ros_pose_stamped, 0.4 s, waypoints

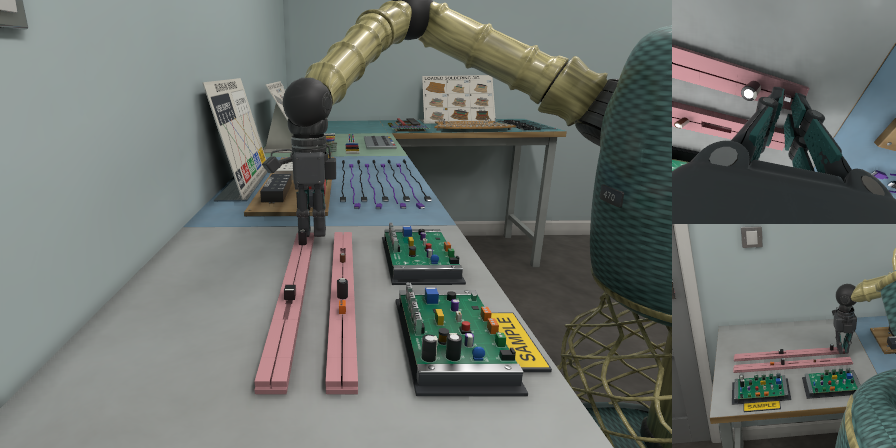R 735 -80 36, -1 0 -100, -6 -100 0, 14. Camera 729 772 327, -5 -95 -32, -100 5 -1
pose: {position: {x: 0.7348, y: -0.0797, z: 0.0357}, orientation: {x: 0.999, y: -0.032, z: -0.003, w: 0.002}}
gripper: {position: 0.0137}

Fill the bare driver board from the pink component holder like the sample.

pose: {position: {x: 0.7348, y: -0.0796, z: 0.0360}, orientation: {x: 1.000, y: -0.031, z: -0.002, w: 0.002}}
gripper: {position: 0.0000}
